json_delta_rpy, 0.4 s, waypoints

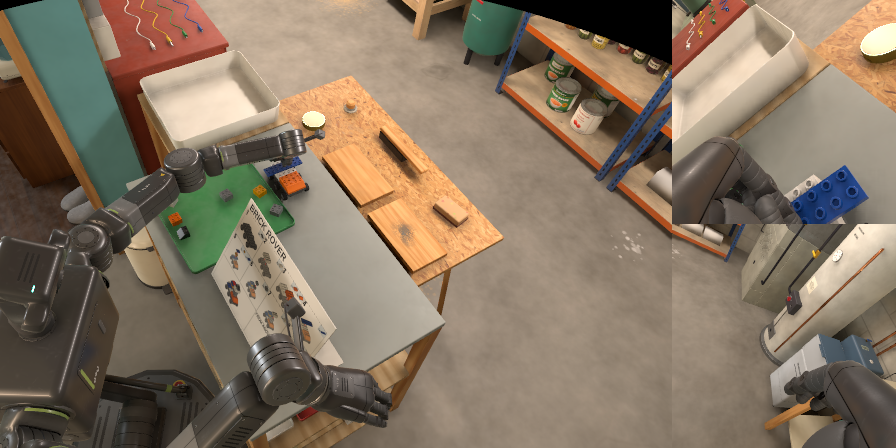R 604 -172 446, 0 0 -100, 100 0 0, 96, tips 15 -12 123, 21 106 124, 4 106 125, -13 107 122, -28 104 102. L 461 696 72, 0 0 -100, 48 -88 0, 0, tips 21 -44 81, 18 -43 122, 6 -43 75, -10 -40 66, -22 -39 60. Base. Camera 531 -422 1298, 6 58 -81, 100 -3 6

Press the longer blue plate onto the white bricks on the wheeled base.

{"right": {"position": {"x": -1.2, "y": -2.0, "z": 0.1}, "rotation": {"roll": -0.1, "pitch": 0.0, "yaw": 0.0}}, "left": {"position": {"x": -1.5, "y": -1.5, "z": -18.7}, "rotation": {"roll": -0.1, "pitch": 0.1, "yaw": 0.0}, "grip": 0.01, "thumb": {"thumb_x": 0.0, "thumb_y": -0.4, "thumb_z": 0.2}, "index": {"index_x": -0.4, "index_y": -3.9, "index_z": 1.4}, "middle": {"middle_x": -0.2, "middle_y": 0.1, "middle_z": -0.3}, "ring": {"ring_x": 0.0, "ring_y": 0.0, "ring_z": -0.1}, "little": {"little_x": 0.0, "little_y": 0.0, "little_z": -0.1}}, "base": {"forward": 0.3, "left": -0.3, "turn_left": 0.0}}
